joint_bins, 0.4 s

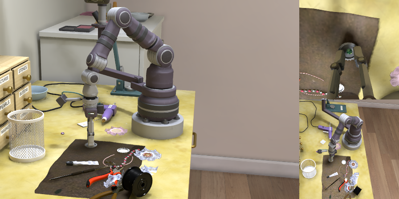R joints 7 45 9 110 7 25 22, 250 -5 836, 0 0 -100, -44 -90 0, 16. Camera 881 1045 1337, -60 -74 -29, -78 62 4

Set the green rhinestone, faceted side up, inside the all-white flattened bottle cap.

130 98 130 133 127 153 129 111
